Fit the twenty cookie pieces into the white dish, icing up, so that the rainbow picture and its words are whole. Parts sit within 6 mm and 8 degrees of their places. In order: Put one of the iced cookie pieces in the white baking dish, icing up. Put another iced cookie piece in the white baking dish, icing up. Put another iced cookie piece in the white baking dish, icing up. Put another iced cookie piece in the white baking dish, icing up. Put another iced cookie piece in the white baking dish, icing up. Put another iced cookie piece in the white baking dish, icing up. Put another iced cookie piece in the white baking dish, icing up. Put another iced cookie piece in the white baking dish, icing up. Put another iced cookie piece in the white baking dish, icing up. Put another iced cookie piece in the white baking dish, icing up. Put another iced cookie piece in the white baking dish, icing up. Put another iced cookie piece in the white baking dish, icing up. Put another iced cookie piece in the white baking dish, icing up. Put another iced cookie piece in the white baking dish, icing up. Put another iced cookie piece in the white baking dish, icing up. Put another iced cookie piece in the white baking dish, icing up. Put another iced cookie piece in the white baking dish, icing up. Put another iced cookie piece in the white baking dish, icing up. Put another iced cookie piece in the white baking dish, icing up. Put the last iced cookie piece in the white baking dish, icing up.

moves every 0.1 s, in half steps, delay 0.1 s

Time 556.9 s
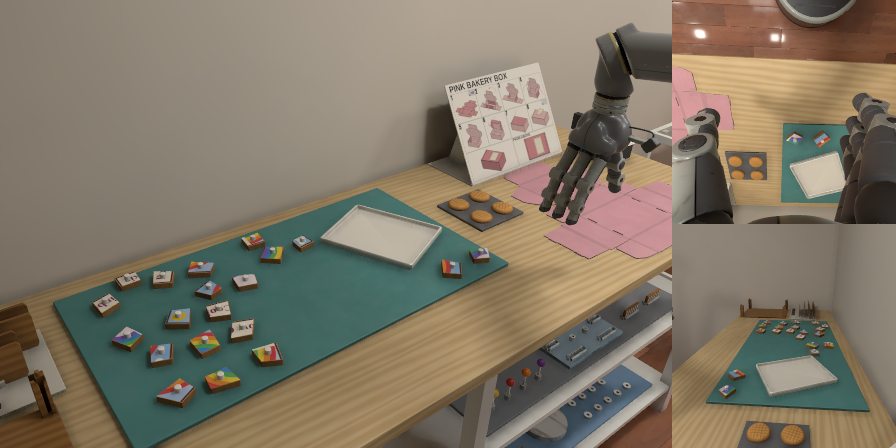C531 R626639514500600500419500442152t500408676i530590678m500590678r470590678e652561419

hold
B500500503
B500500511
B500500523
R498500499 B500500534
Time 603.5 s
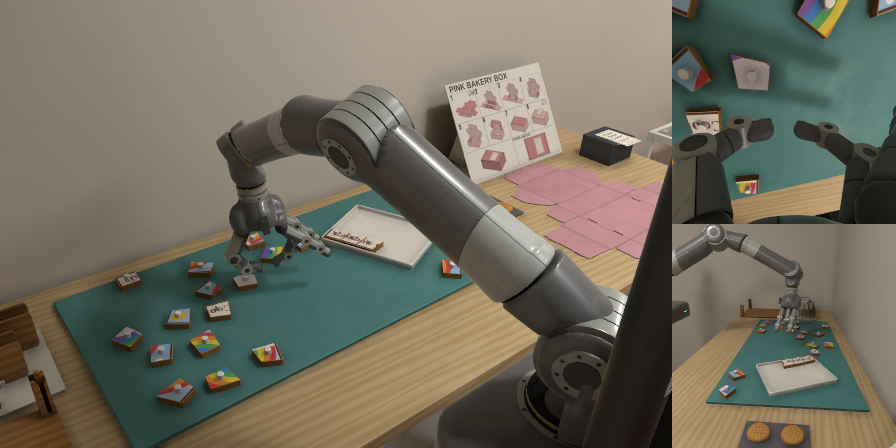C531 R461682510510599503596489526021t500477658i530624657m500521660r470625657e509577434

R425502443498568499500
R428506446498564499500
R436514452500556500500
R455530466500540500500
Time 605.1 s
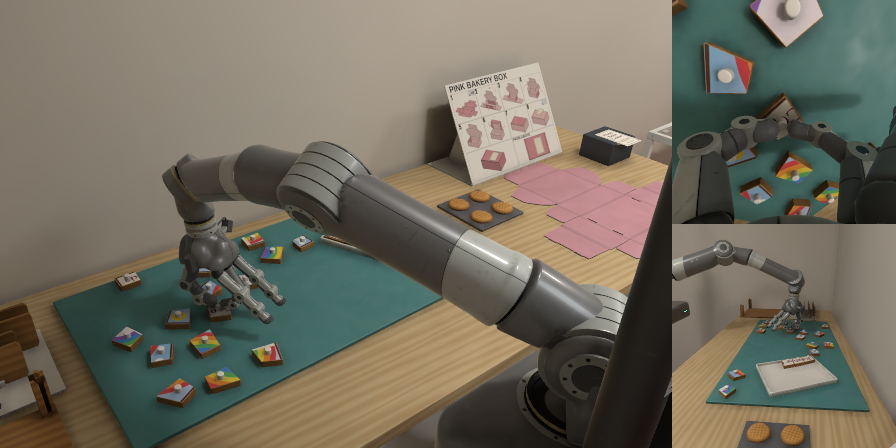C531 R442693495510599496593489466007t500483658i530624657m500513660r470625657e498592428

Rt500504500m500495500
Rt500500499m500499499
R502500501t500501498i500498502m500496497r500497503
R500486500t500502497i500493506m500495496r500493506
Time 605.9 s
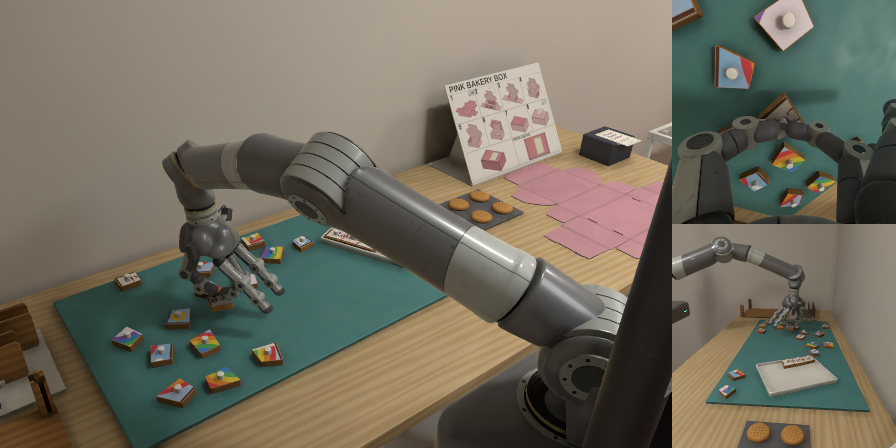C531 R445684496510599497596490473005t500483658i530615665m500511660r470615665e501586428

R573466544500448500500t500506497i500492505r500492505
R589484553500440500500i500492505r500492505
R598496558500436500500i500492505r500492505
R599500559500432500500i500492505m500491495r500492505
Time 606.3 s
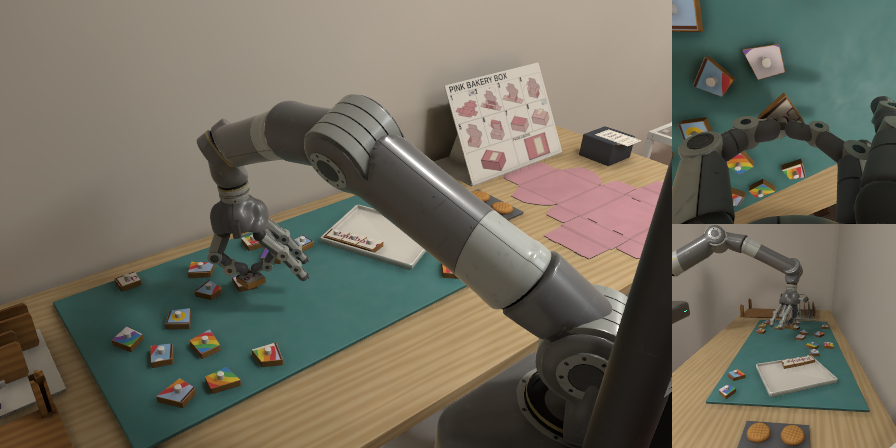C531 R464679508510599502598490517005t500483658i530605671m500511660r470606671e510574432

R599498559500430500500
R598498558499432502500
R599498559499432502500
R598500561500432500500
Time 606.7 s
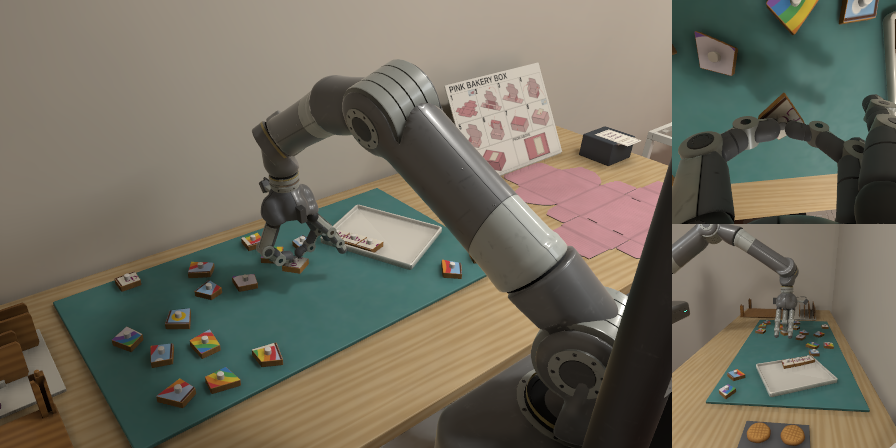C531 R485679522507600506576491565005t500483658i530600675m500511660r470600674e523566440

R598500561500432500500
R599500559500432500500
R599498559500432500500
R599498559500432500500
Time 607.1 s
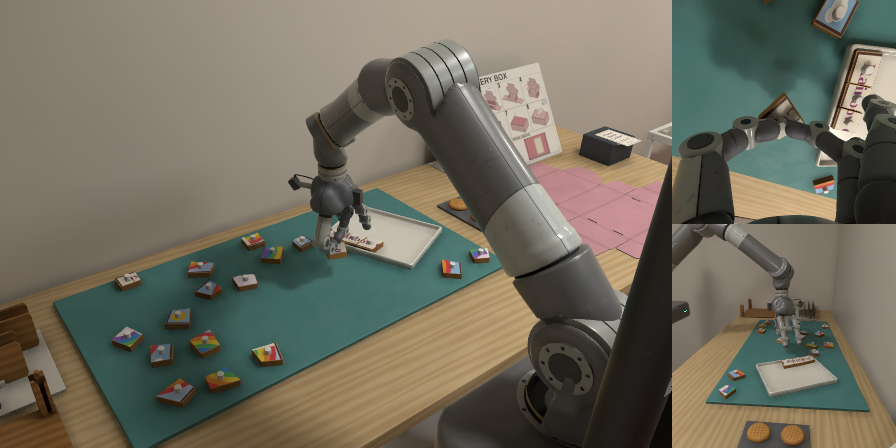C531 R507679536503600508532491594005t500483658i530600675m500511660r470600675e538562450

R599500559498432499500
R593504557498436499500
R580510551499444502500
R556520536499460502500
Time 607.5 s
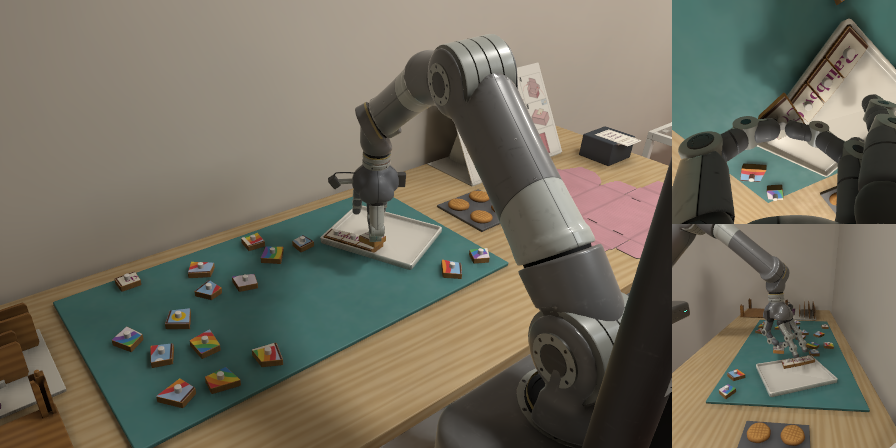C531 R527680548499600507484493598005t500483658i530600675m500511660r470600675e552564460

R534528522500476500500
R513520509
R503506503501498498500
hold
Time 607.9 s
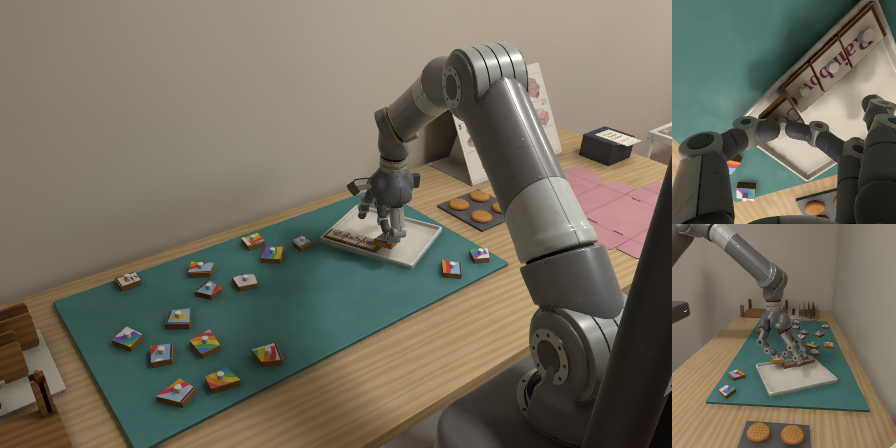C531 R532684551498600507473493596005t500483658i530600675m500511660r470600675e555567464

hold
R501508498500500503500
R503516497499500504500
R504518498
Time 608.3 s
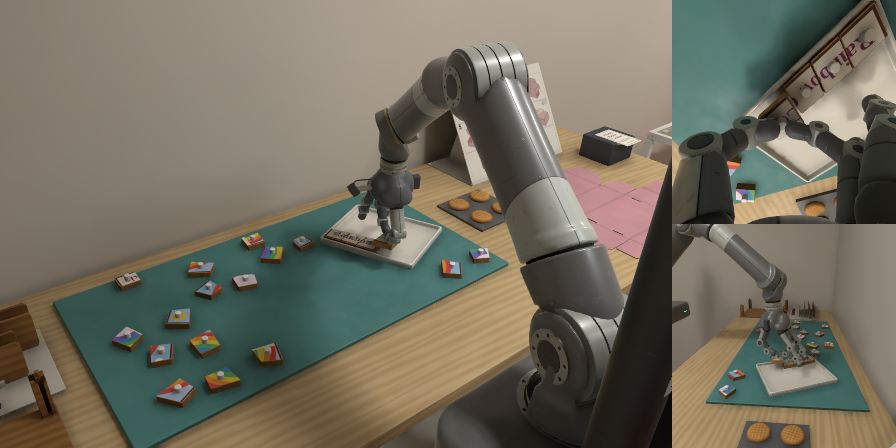C531 R532686551497600507473493596005t500483658i530600675m500511660r470600675e556567464

R501518498
R496518499
R494518498
R496514499500498500500
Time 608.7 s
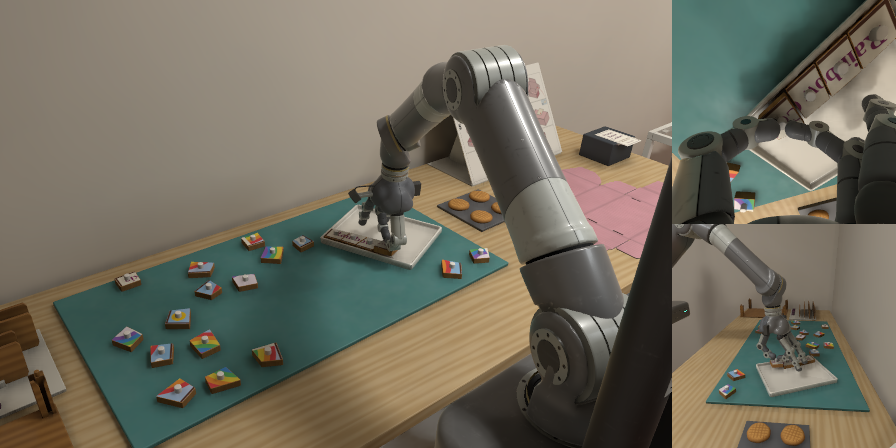C531 R531690551497600506473493596005t500483658i530600675m500511660r470600675e555569465

R497510500
hold
hold
hold
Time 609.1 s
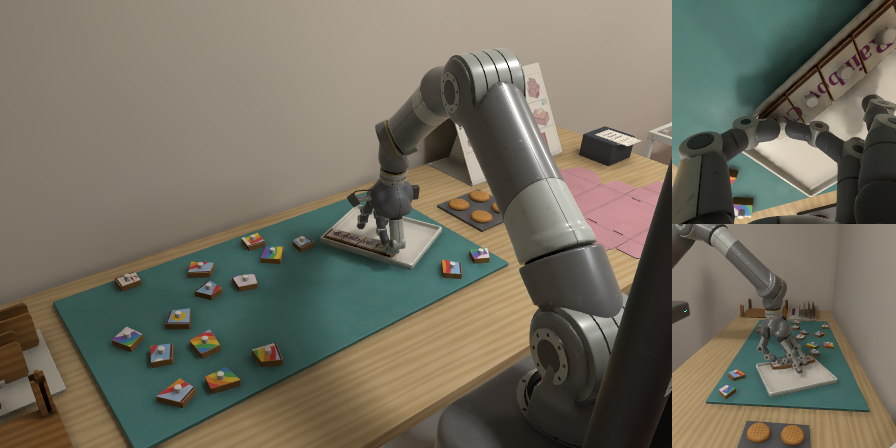C531 R531691551497600506473493596005t500483658i530600675m500511660r470600675e555569466

R501500498502500501500t500504498m500493497r500499500
Rt500501499m500498499
R500498500503500500500t500499500m500501500r500501500
R500496500503500500500t500498500m500502500r500501500
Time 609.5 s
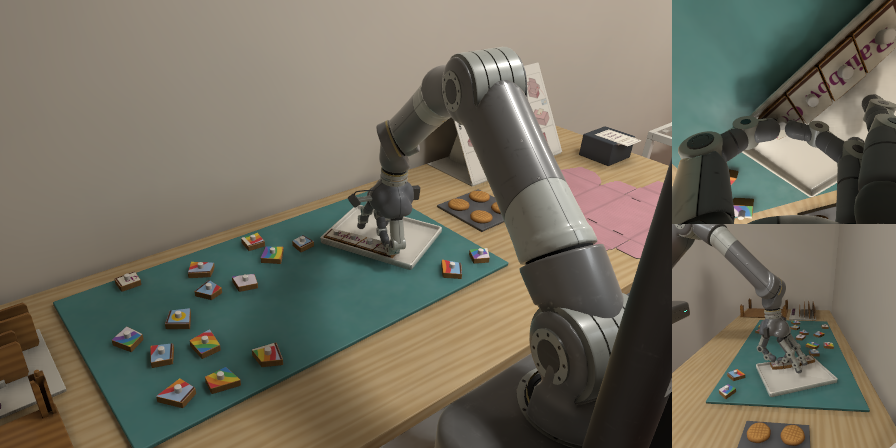C531 R531691551496600508473492596005t500483658i530600675m500511661r470599675e555569465

R500482500500500500500t500496500m500504500
R497468500497502500500t500493500i500509494m500509500r500509495
R486454498496502502500t500495500i500515491r500516489
R467448492497504503500i500519487r500516489
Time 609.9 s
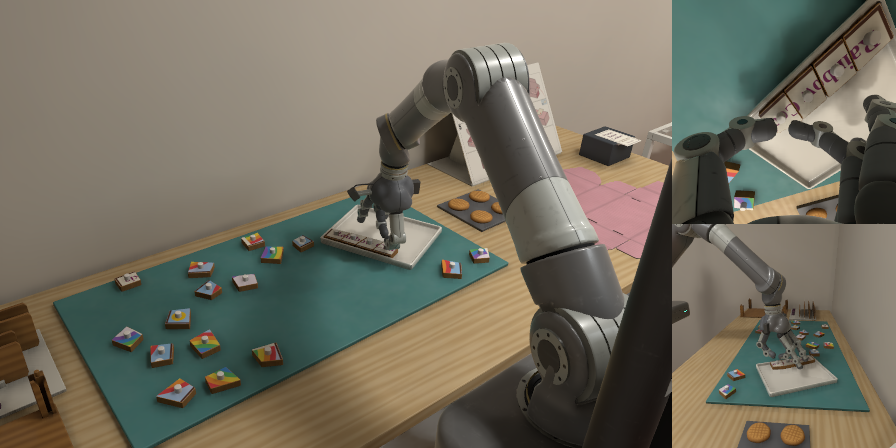C531 R530685551496600507474493596017t500478658i530607670m500519660r470609670e556566464

R437454488501510508500i500514490
R407468483500514513500i500506495
R386484479501516514500i500505496r500506495
R378496476501518514500i500505496
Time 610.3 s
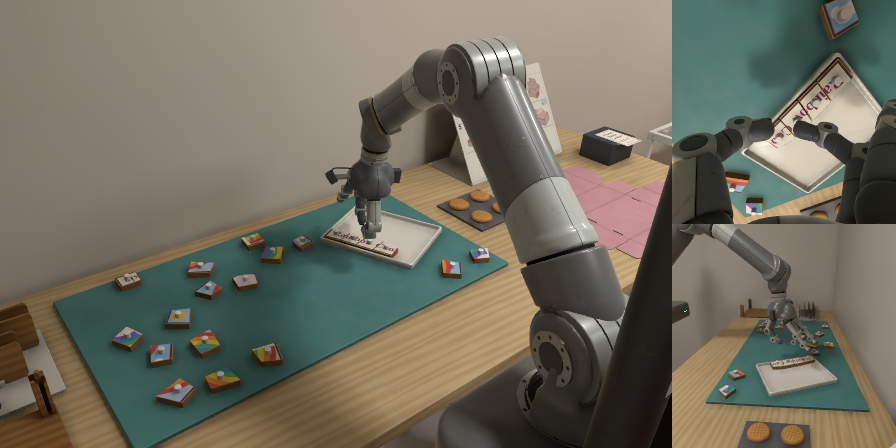C531 R511678547488599508484491598021t500477658i530618663m500521660r470615665e551564459

R376500475501518517500i500505496r500505496
R376500475503516518500i500505496r500505496
R376500475504518517500r500505496
R375500474504518517500r500505496
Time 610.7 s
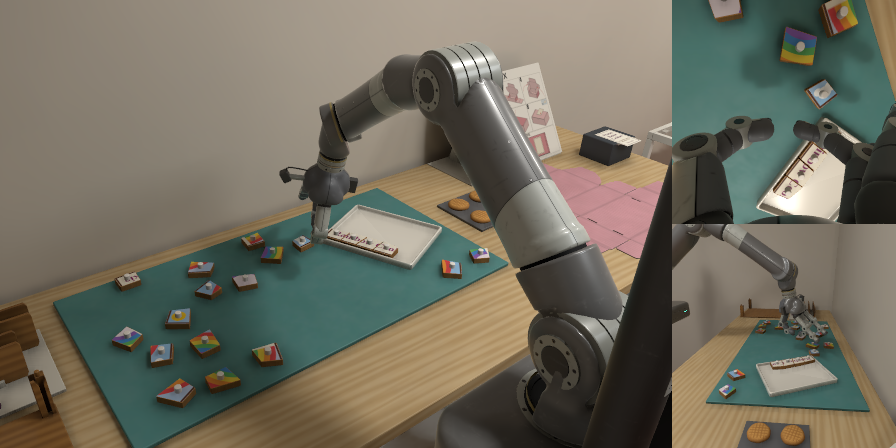C531 R483677541478597511499488599021t500477658i530623659m500521660r470619662e541566456

R375502474504516517500i500502498r500505496
R378502476507516517500r500505496
R376500475507518517500i500503497
R375500474507518517500
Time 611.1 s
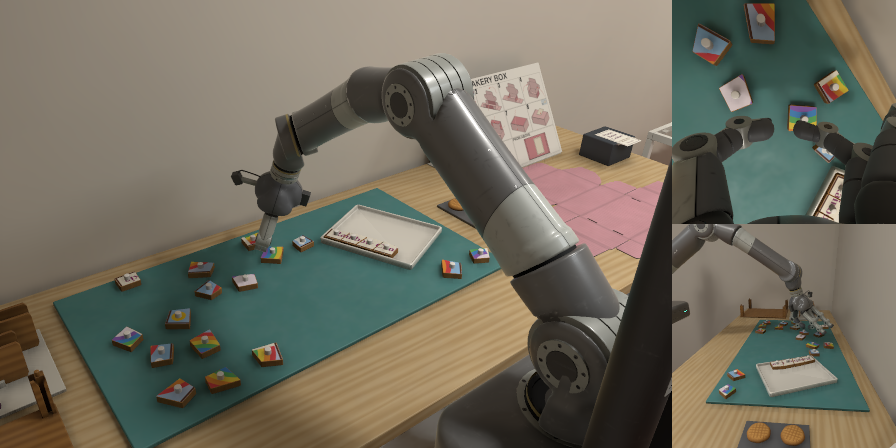C531 R455678535468593518514486598021t500477658i530622659m500521660r470623658e530570452

R375500477508516515500r500502498
R376502475508516515500
R376500475510518516500
R376500475511516515500
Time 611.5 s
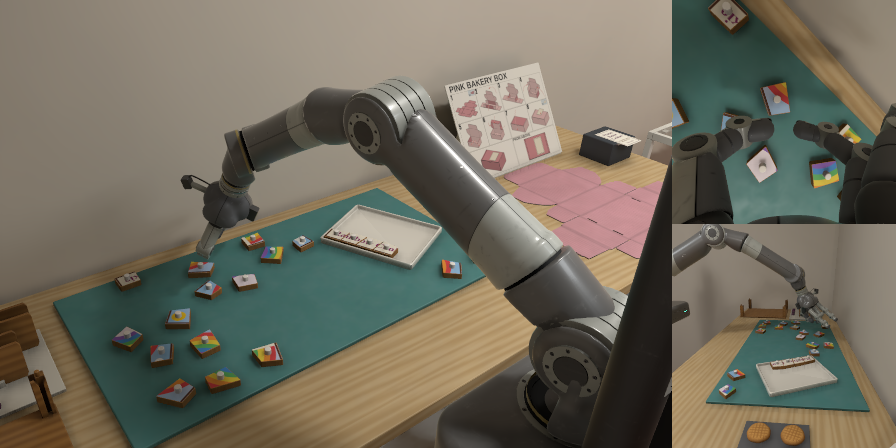C531 R427678529461588528529483594021t500477658i530622659m500521660r470623659e517577445

R373500475511516515500
R375504477511516515500
R384510479512516513500
R396522479511514512500
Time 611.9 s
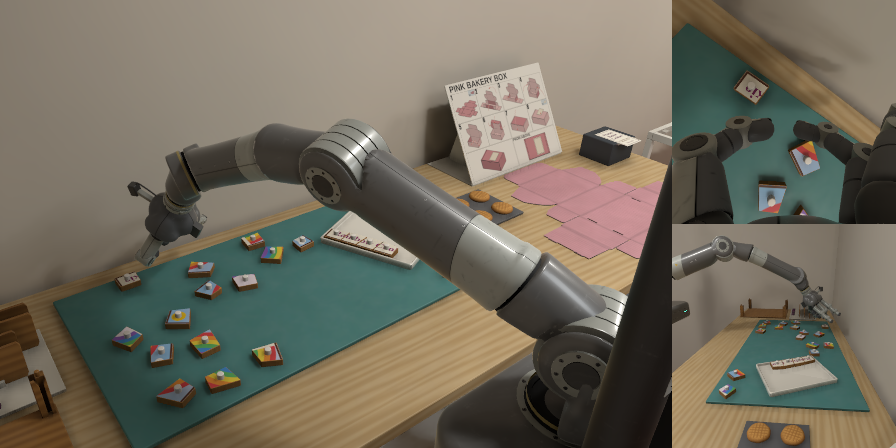C531 R400679523457582539542480589021t500477658i530622659m500521660r470623659e502593436

R424548484508510509500
R456568493506506505500
R482550500
hold
